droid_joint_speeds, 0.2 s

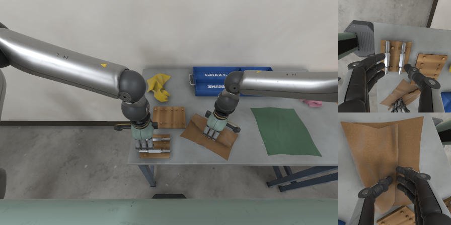R joints 87 42 -110 107 -70 -4 8, 457 -209 34, -6 3 -100, -83 56 7, 6, tips 0 -13 145, 23 12 147, 0 11 147, -23 11 147. L joints 102 25 -112 128 -71 -6 11, 390 92 120, 7 0 -100, 100 1 7, 43, tips 0 31 145, 23 -30 147, 0 -30 147, -23 -30 147. Torso joints 815. Base. Head 0 54. Camera 128 -1 672, 58 0 -81, 0 -100 0

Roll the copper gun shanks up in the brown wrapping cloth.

[0.01, 0.01, 0.00, -0.10, 0.00, 0.05, -0.10, 0.94, 0.000, 0.000, 0.000, 0.000, 0.000, 0.000, 0.000, 0.000, 0.000, 0.000, 0.000, 0.000, 0.00, 0.00, 0.00, 0.00, 0.00, 0.00, 0.00, 0.66, 0.000, 0.000, 0.000, 0.000, 0.000, 0.000, 0.000, 0.000, 0.000, 0.000, 0.000, 0.000, 0.000, 0.000, 0.000, 0.00, 0.00, 0.00]
